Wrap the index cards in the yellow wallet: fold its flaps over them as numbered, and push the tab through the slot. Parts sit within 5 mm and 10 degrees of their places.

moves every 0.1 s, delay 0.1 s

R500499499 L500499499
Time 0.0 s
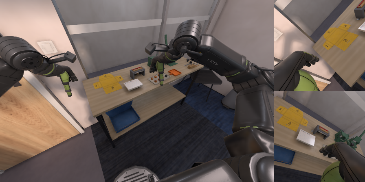C543 R525566348500600500474500597096t515488623i521606624m504606625r487607622l472604602e600549310 L421572337501600500527499404096t515512623i521394624m504394625r487393622l472396602e379557263

B504500503
B513501512
B525502524
B537503535
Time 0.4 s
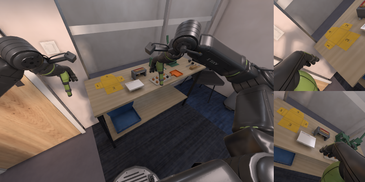C543 R525565348499600500474500597096t515488623i521606624m504606625r487607622l472604602e599549312 L420572338500600500527500404096t515512623i521394624m504394625r487393622l472396602e378557266

B545504542
B549505545
B548505545
B544505542
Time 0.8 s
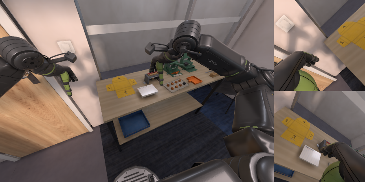C543 R525566348500600499474501597096t515488623i521606624m504606625r487607622l472604602e600549309 L420573337501600499527499404096t515512623i521394624m504394625r487393622l472396602e379557263

B537504536
B527503526
B515501515
hold
